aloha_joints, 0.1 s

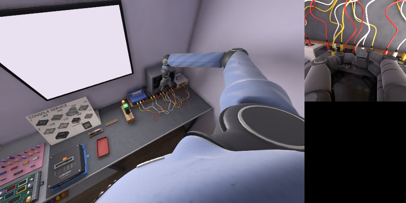R joints 72 60 -92 92 -73 -22 30, 750 -552 136, 10 -18 -98, -1 98 -18, 2, tips 0 -14 159, 15 10 161, -15 12 161. Torso joints 938. Base. Head -29 52. Camera 125 -46 926, 54 -29 -79, -48 -88 0
[1.255, 1.045, -1.603, 1.598, -1.274, -0.381, 0.515, 0.01, 0.000, -0.014, 0.159, 0.015, 0.010, 0.161, -0.015, 0.012, 0.161, 0.938, 0.000, 0.000, 0.000, -0.499, 0.901]

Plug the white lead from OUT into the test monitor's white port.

[1.256, 1.046, -1.602, 1.601, -1.278, -0.379, 0.517, 0.00, 0.000, -0.016, 0.158, 0.015, 0.014, 0.159, -0.015, 0.014, 0.159, 0.938, 0.000, 0.000, 0.000, -0.501, 0.900]
